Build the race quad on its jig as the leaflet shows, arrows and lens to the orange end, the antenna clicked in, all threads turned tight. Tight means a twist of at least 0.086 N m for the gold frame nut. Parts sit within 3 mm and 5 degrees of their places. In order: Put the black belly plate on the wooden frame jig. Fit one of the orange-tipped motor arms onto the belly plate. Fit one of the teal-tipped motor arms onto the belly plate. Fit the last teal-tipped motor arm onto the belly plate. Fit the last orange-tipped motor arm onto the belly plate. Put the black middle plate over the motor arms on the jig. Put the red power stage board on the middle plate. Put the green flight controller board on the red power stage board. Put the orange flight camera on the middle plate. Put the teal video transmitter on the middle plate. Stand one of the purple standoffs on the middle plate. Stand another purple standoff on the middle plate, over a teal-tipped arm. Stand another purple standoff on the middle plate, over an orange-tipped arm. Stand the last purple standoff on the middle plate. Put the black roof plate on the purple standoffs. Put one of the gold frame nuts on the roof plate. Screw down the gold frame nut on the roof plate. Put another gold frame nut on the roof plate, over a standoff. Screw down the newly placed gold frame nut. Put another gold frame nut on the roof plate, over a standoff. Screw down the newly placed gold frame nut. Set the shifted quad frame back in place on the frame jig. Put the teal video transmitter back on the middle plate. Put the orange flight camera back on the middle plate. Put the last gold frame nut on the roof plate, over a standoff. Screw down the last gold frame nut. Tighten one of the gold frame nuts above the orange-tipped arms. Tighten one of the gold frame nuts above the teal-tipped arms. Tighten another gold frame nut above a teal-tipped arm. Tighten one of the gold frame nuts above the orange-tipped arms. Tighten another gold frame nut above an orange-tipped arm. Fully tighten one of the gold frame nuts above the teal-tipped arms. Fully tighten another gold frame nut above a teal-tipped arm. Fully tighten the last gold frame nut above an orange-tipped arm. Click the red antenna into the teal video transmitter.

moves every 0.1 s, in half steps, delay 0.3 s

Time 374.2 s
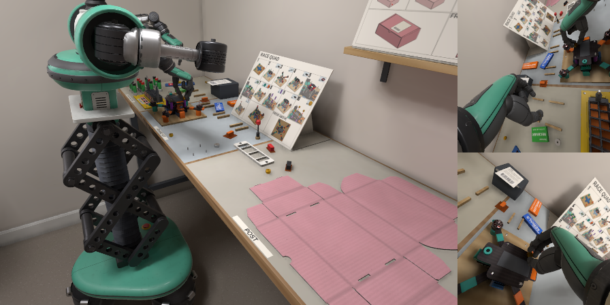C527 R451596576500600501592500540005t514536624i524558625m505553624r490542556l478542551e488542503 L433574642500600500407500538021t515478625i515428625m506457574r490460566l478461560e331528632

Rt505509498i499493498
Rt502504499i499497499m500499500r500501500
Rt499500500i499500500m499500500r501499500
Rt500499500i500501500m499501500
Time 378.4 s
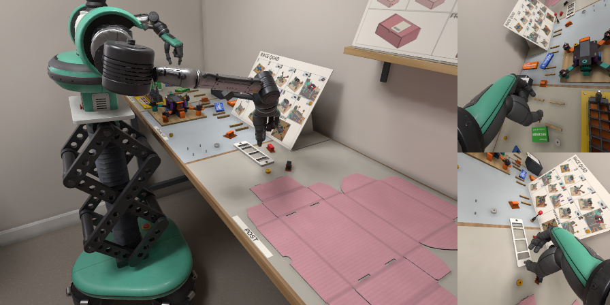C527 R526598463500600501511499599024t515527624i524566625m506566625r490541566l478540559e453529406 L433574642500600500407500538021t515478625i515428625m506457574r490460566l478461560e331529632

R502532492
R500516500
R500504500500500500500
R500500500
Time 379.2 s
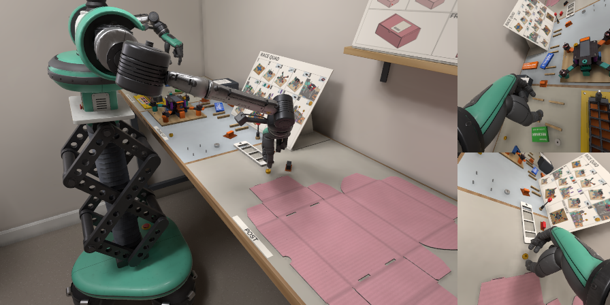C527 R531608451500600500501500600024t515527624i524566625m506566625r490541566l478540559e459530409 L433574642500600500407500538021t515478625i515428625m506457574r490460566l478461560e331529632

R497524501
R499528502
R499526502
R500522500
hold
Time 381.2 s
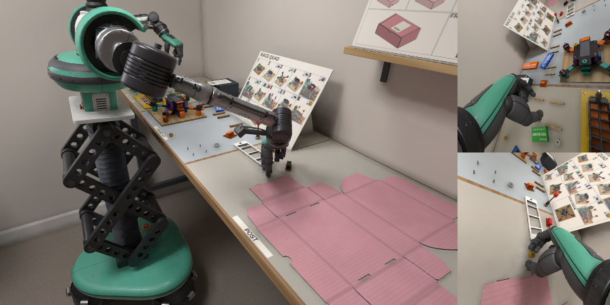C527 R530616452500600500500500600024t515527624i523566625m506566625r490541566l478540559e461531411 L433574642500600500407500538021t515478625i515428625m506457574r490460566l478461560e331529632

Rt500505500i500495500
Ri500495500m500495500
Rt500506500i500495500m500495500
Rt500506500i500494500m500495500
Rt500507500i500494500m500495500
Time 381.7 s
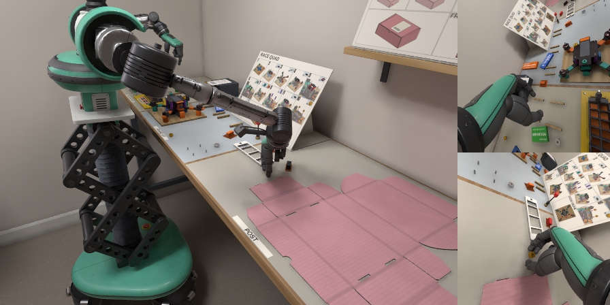C527 R530616452500600500500500600018t515528625i524562626m506562625r490541566l478540559e461531411 L433574642500600500407500538021t515478625i515428625m506457574r490460566l478461560e331529632

Rt500508499i500494500m500495500
Rt500505498i500498499m500499499
Rt500510497i499497498m500498498r500500499l500500499
Rt501514495i498496497m500496497r500500497l500500497
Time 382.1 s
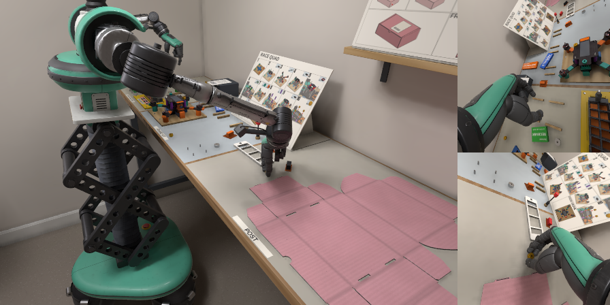C527 R530616452500600500500500600009t515532625i524556626m506557626r490541566l478540559e461531411 L433574642500600500407500538021t515478625i515428625m506457574r490460566l478461560e331529632

Rt501515496i498495498m500495498l501500497
Rt501513496i499494498m500495498r500500497
Rr499500497l501501498
Rm500494497l500500498
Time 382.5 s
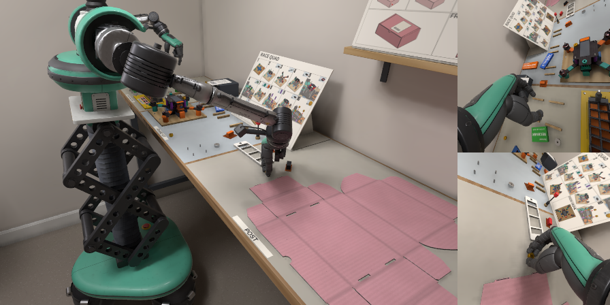C527 R530616452500600500500500600007t515533625i524555625m506556625r490541565l478540558e461531411 L433574642500600500407500538021t515478625i515428625m506457574r490460566l478461560e331529632

Rr500500497l500500498
Rl500500498
R499502502r500501497l500501498
R499492502
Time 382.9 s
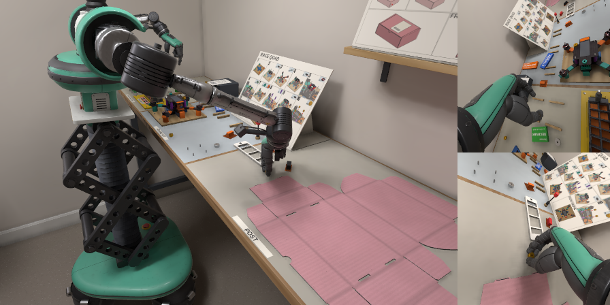C527 R530616452500600500500500600006t515534625i524555625m507557625r490541561l479540555e462531411 L433574642500600500407500538021t515478625i515428625m506457574r490460566l478461560e331529632

R499478502
R495456509500498500500t502512496r500501498l500501498
R487442520500494500500
R466450552500486500500
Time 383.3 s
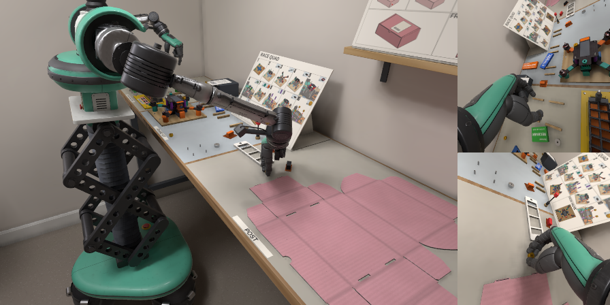C527 R530615452500600500500500600006t515534625i524555625m507557625r490541558l478541553e461531410 L433574642500600500407500538021t515478625i515428625m506457574r490460566l478461560e331529632

R446466585500478500500
R436476604500472500500
R433480609500472500500
R433482609500472500500
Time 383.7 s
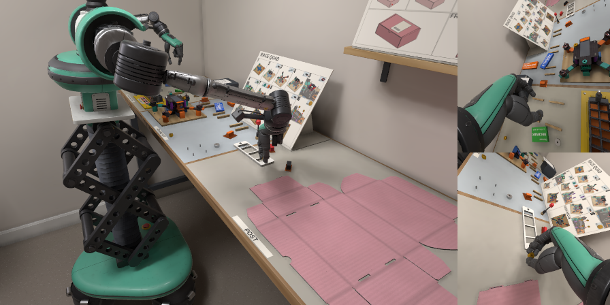C527 R527606457500600500495500600006t516534624i524555626m507556625r490542556l478542551e457529408 L433574642500600500407500538021t515478625i515428625m506457574r490460566l478461560e331529632

R431482608502470501500
R430482610502470501500
R430482610500470500500
R433482609500472500500
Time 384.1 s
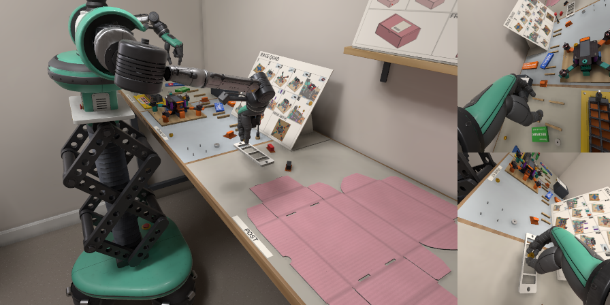C527 R512601480501600500474501597006t516534624i524555626m507556625r490542556l478542551e459529409 L433574642500600500407500538021t515478625i515428625m506457574r490460566l478461560e331529632

R433482609502472501500e562500549
R432480611502470501500e567498561
R433478609502470501500
R428482609502472501500
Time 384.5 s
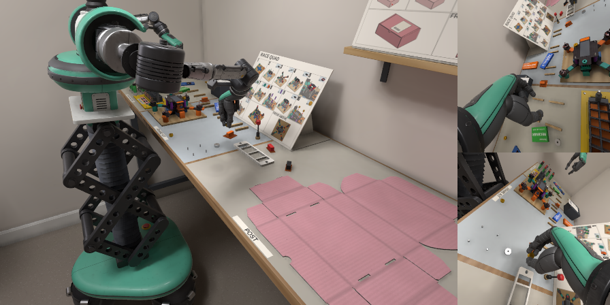C527 R497597503501600500454501589006t516534624i524555626m507556625r490542556l478542551e468530415 L433574642500600500407500538021t515478625i515428625m506457574r490460566l478461560e331529632

R431482608503472499500
R431482608501470498500e561500607
R433480609500470500500e554494619
R430480610502472501500e543496624
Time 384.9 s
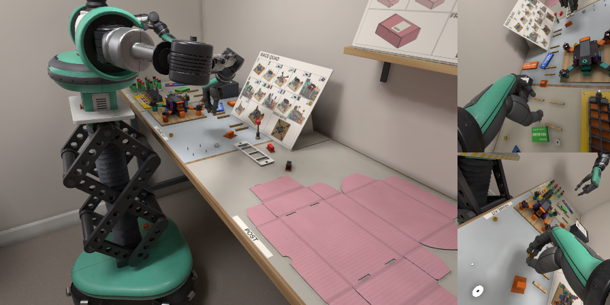C527 R483593527501600500435500576006t516534624i524555626m507556625r490542556l478542551e483531430 L433574642500600500407500538021t515478625i515428625m506457574r490460566l478461560e331529632

R430482610502472501500e531498630
R430480610502472501500e517498634
R431480608503472499500e503498635
R432480607503472499500e490498635
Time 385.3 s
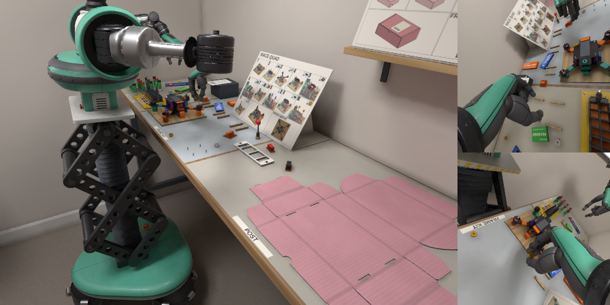C527 R468589550501600500420500560006t516534624i524555626m507556625r490542556l478542551e494530455 L433574642500600500407500538021t515478625i515428625m506457574r490460566l478461560e331528632

R434484603502472501500e477502628
R443490590502476501500e470506611
R455500571503480499500e468508590
R472522544503488499500e477516551
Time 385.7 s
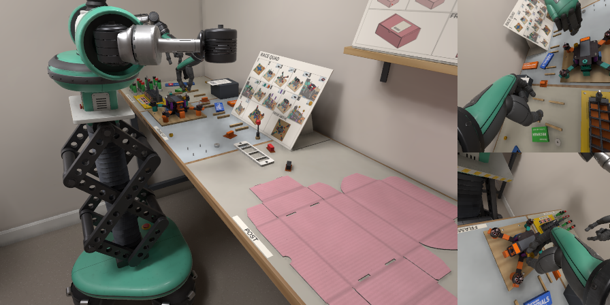C527 R453585573501600501409500542006t516534624i524555626m507556625r490542556l478542551e495529485 L433574642500600500407500538021t515478625i515428625m506457574r490460566l478461560e331528632

R487538520502494501500e486520527
R497540505
R500530500
R500516500
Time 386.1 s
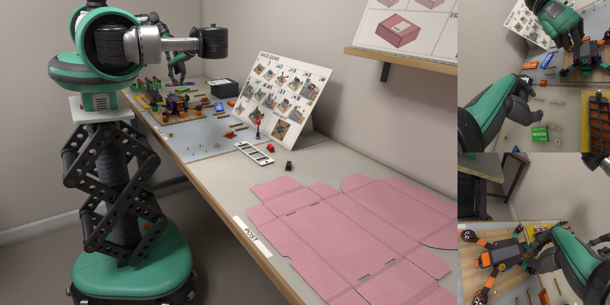C527 R443586589500600501404500528006t516534624i524555626m507556625r490542556l478542551e489531505 L433574642500600500407500538021t515478625i515428625m506457574r490460566l478461560e331529632

hold
hold
hold
R504500497502500501500
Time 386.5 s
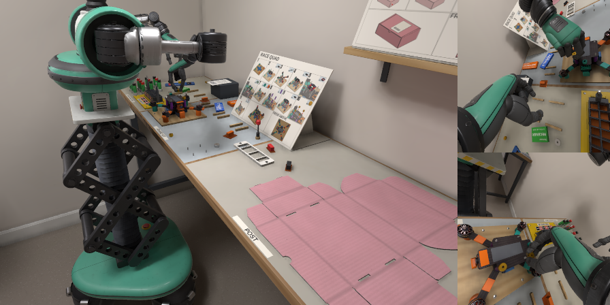C527 R443593590500600502404499527006t516534624i524555626m507556625r490542556l478542551e488535506 L433574642500600500407500538021t515478625i515428625m506457574r490460566l478461560e331528632

R506500494503500504500
R503504495503500504500
R502508496
hold
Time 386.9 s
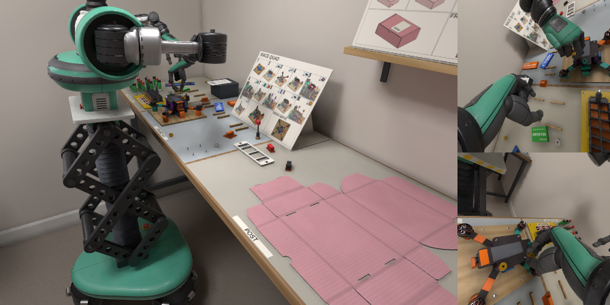C527 R443593590499600502404499527006t516534624i524555626m507556625r490542556l478542551e488535506 L433574642500600500407500538021t515478625i515428625m506457574r490460566l478461560e331528632

hold
Ri498493497m499494497r499501499
R500500500
hold
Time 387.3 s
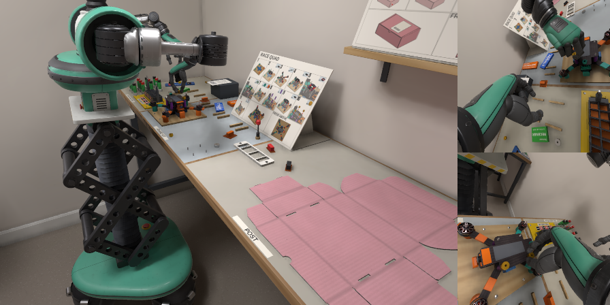C527 R443594589498600503404497527006t516534624i524555626m507556625r490542556l478542551e489536504 L433574642500600500407500538021t515478625i515428625m506457574r490460566l478461560e331528632

R500504500
R499510502
R499512502
R500510500
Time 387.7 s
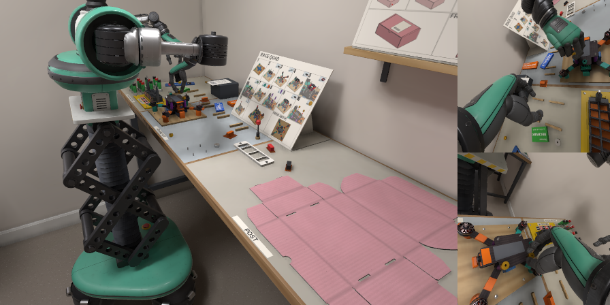C527 R443594589498600503404497527006t516534624i524554625m506556625r489543556l478542551e489536504 L433574642500600500407500538021t515478625i515428625m506457574r490460566l478461560e331528632

R501508498
hold
R500506500
hold
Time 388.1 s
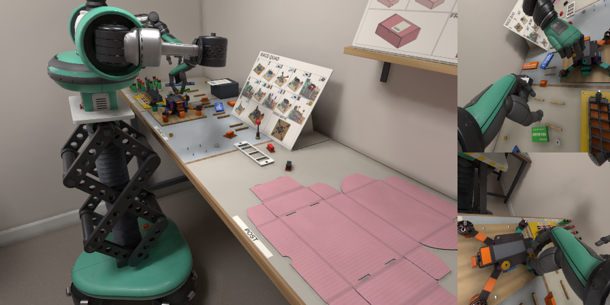C527 R443596589498600503404497527006t516534624i524554625m506556624r489543556l478542551e489537505 L433574642500600500407500538021t515478625i515428625m506457574r490460566l478461560e331528632

hold
R501500498
R501496498
R500492500
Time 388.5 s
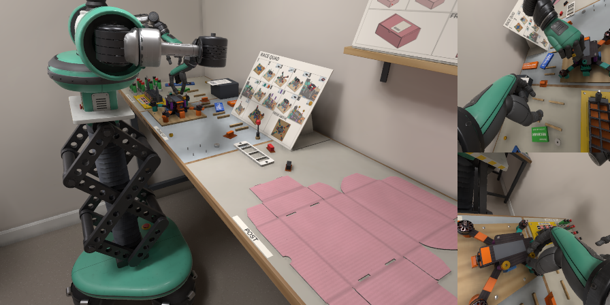C527 R443596589498600503404497527006t516534624i524554625m506556624r489543556l478542551e489538505 L433574642500600500407500538021t515478625i515428625m506457574r490460566l478461560e331528632

R500490500
hold
hold
hold
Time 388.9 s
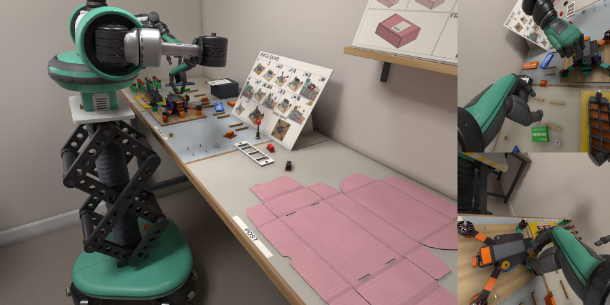C527 R443595589498600503404497527006t516534624i524554625m506556624r489543556l478542551e489537504 L433574642500600500407500538021t515478625i515428625m506457574r490460566l478461560e331529632

R498504499
R499508497503500499500
R499512497
R500512500
hold
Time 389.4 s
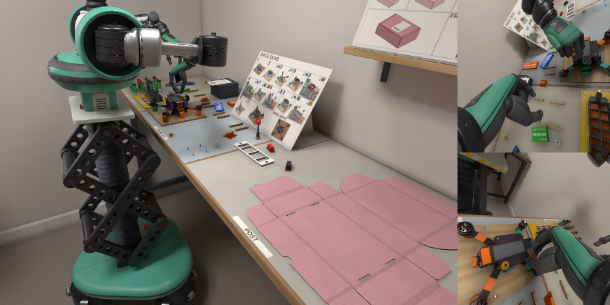C527 R443595589498600503404497527006t516534624i524554625m506556624r489543556l478542551e489537504 L433574642500600500407500538021t515478625i515428625m506457574r490460566l478461560e331528632

R500502500m500496499
Rt500511497i498495499
hold
Ri499495498
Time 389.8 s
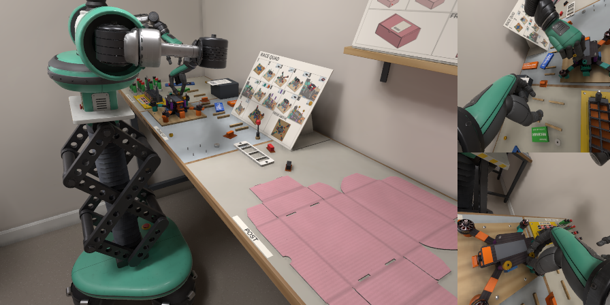C527 R443597589498600504404497527003t516535624i524553625m506554624r489543555l478542551e489538504 L433574642500600500407500538021t515478625i515428625m506457574r490460566l478461560e331528632

hold
hold
hold
hold
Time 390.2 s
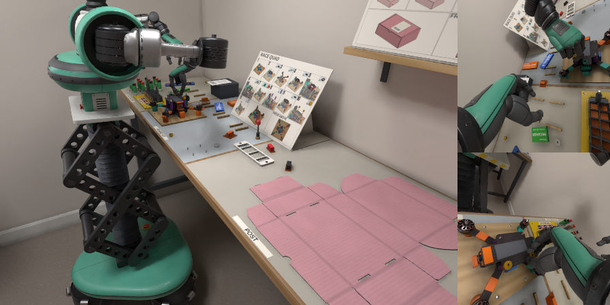C527 R443597589498600504404497527003t516536624i524554625m506554624r489543555l478542551e489538504 L433574642500600500407500538021t515478625i515428625m506457574r490460566l478461560e331528632

hold
Rt501511497m500497499
hold
hold
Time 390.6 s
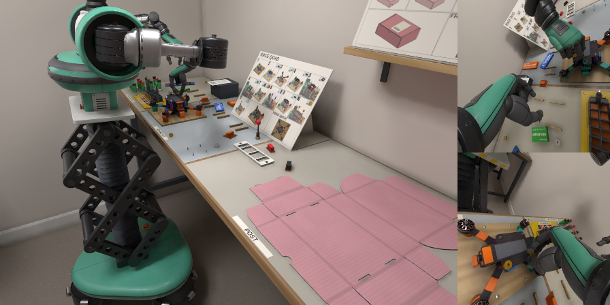C527 R443597589498600504404497527002t516536624i524554625m506554624r489543555l478542551e489538504 L433574642500600500407500538021t515478625i515428625m506457574r490460566l478461560e331528632

Rt501512496
hold
R500500500498504499500
R499498502494520499500m500497499e505482496
R499498502492540498500i498495499
R502500501495564497500m500496498
R502500501498580499500i498494498e518450462
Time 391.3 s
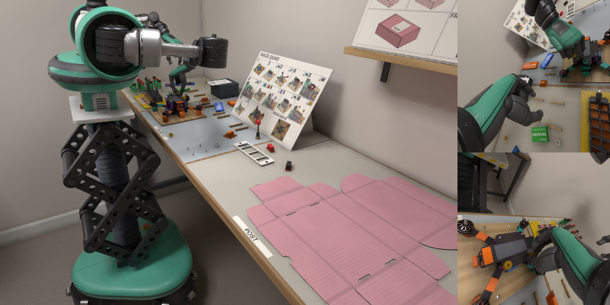C527 R443597589499600503405498530001t515538624i524553625m506554625r489543555l478542551e489538504 L433574642500600500407500538021t515478625i515428625m506457574r490460566l478461560e331528632

R502498501502578501500e510426476
R502498501502568501500
R502498501500564500500
R500500500500564500500e498476499
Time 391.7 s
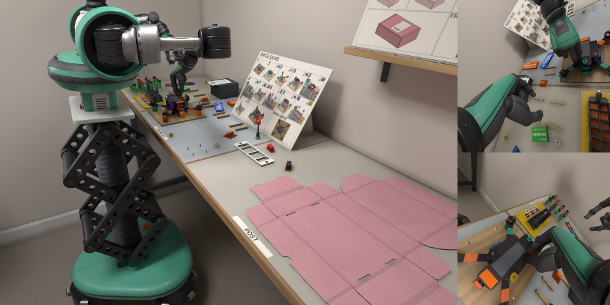C527 R443597589501600500430501571001t515538624i524554626m506553624r489543555l478542551e492530499 L433573642500600500407500538021t515478625i515428625m506457574r490460566l478461560e331528632

R500500500499564502500e507534490
R503500499501562503500e507556490
R503498499502554501500t503512497i498491497m500497499
R500498500501538498500t502510497m500498499
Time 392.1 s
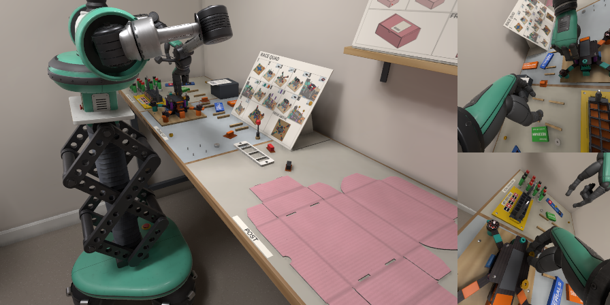C527 R443597589501600500470500595002t514537624i524555626m506553624r489543555l478542551e492518498 L433574642500600500407500538021t515478625i515428625m506457574r490460566l478461560e331529632

R499500502501518498500
hold
Rm500498499
Rt503513496i496490496
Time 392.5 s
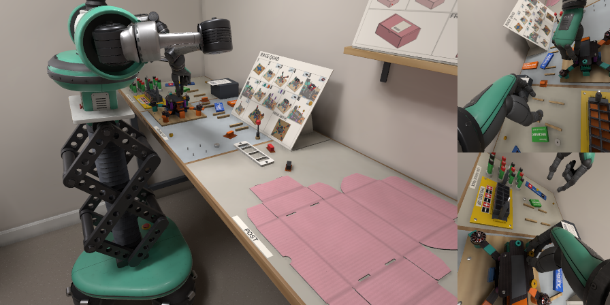C527 R444597589500600500503500600004t516536625i526557627m506554625r489543555l478542551e492526497 L433574642500600500407500538021t515478625i515428625m506457574r490460566l478461560e331528632

R500498500t501506498i498495498m500499499
R500494500t500499500i501500500m500499500
R500494500500490500500i500501500m500501500
R499494502500470500500t500498500i500501500m500501500
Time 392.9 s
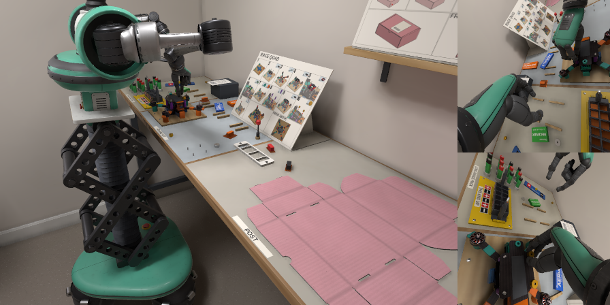C527 R444597589500600501503499600005t516536625i525557626m506554625r489543555l478542551e492526497 L433574642500600500407500538021t515478625i515428625m506457574r490460566l478461560e331528632

R498496499497452501500t500499500i499502500m500502500e500468496
R499498497497440501500t500498500i500502500m500503500
R500498500500436500500t500493500i499509499m500510500r500498504l500499503
R502498501502434501500t500495500i498507499m500511500r500499503
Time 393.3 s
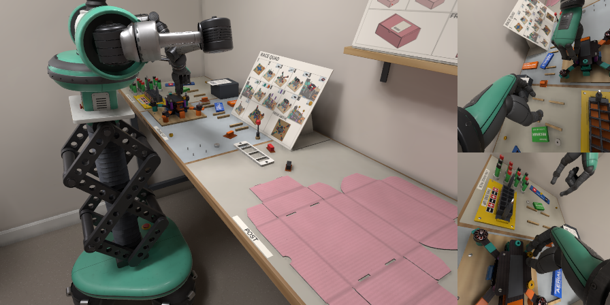C527 R443596589500600500488500599009t515533625i526559627m506556625r489543555l478542551e493525496 L433574642500600500407500538021t515478625i515428625m506457574r490460566l478461560e331528632

R500500500500432500500i498504499m500507500r501498507l501498506e503560499
R500500500500428500500m500501500r501499504l500499504e497584510
R499502497500418500500i500499500l500500503
R498500499500408500500i500499500r500500502l500500502
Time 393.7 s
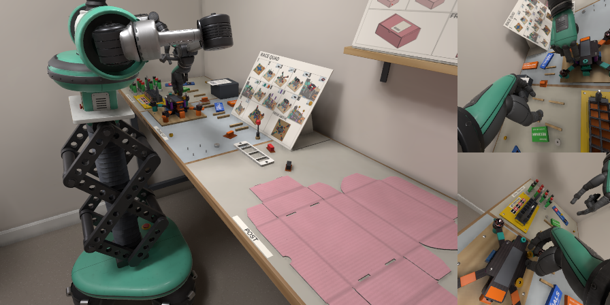C527 R444595589500600500445500583023t515528625i524566626m506566625r489542559l478541553e493523496 L433574642500600500407500538021t515478625i515428625m506457574r490460566l478461560e331528632

R497500501500404500500t500501500
R497500501500402500500r500500502
R498500499501402498500r500500502l501500501e451500585
R498500499501402498500r500500502
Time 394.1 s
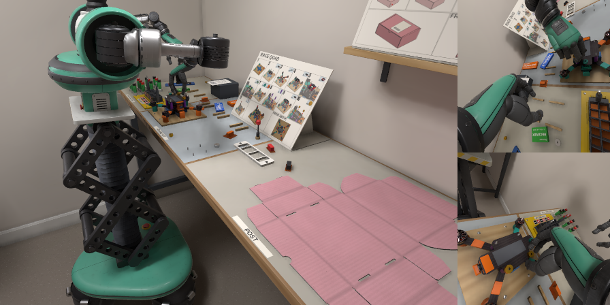C527 R444596589500600500407500536023t515528625i524566626m506566625r490540563l478540558e490538502 L433574642500600500407500538021t515478625i515428625m506457574r490460566l478461560e331529632

R500500500499418497500
R500500500499438497500
R500500500499464497500l500499501
hold
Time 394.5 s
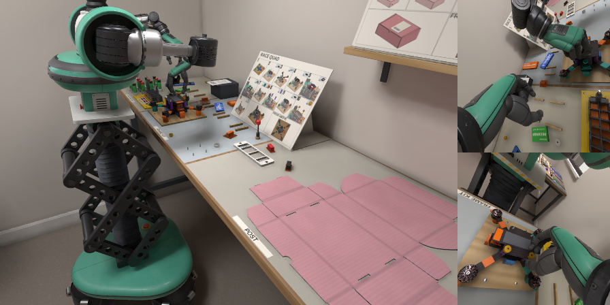C527 R443596589499600501406499466022t515528625i524565626m506565625r490540565l479540559e480540518 L433574642500600500407500538021t515478625i515428625m506457574r490460566l478461560e331529632

hold
hold
R500502500500500500500t500503500i500498500m500499501
R498504499t500506500i500494500m500496501
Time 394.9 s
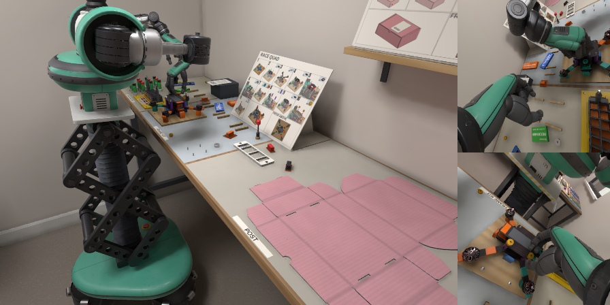C527 R443596589500600500416500446022t515528625i524565626m506565625r490540566l479539560e474539525 L433574642500600500407500538021t515478625i515428625m506457574r490460566l478461560e331529632

Rt500506500m500495500
Rt500506500i500494500m500494500
Rt500503499i500499499m500499499
R498500499500504500500t500507498i499498499m500498499r500500499l500501499
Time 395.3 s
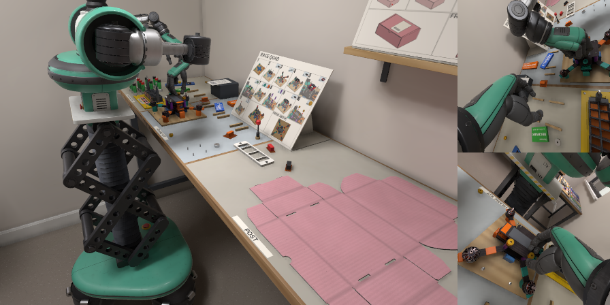C527 R443596589500600500416500446016t515532625i524562626m506563626r490540566l479539560e474539525 L433574642500600500407500538021t515478625i515428625m506457574r490460566l478461560e331529632

R498500499500522500500t501511496i499497498m500497498r500500497l501500497e517496482
R498500499500548500500t501512496i499496499m500496498l501500497
R501498498500576500500t501512496i499495499m500496498r500500497l501500497
R501498498502598501500r500500497l501500497e560506416
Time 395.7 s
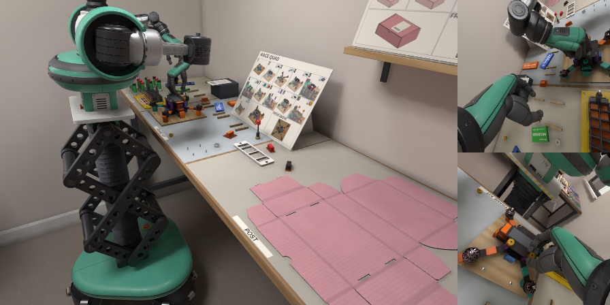C527 R443596589500600500414500449010t515534625i523558625m506559625r490540565l479539559e474540524 L433574642500600500407500538021t515478625i515428625m506457574r490460566l478461560e331529632

R501498498502610501500
R500498500502612501500r500500497l500500498e551480412
R500498500502604501500m500495498l500500498
R502498501502594501500r499501497
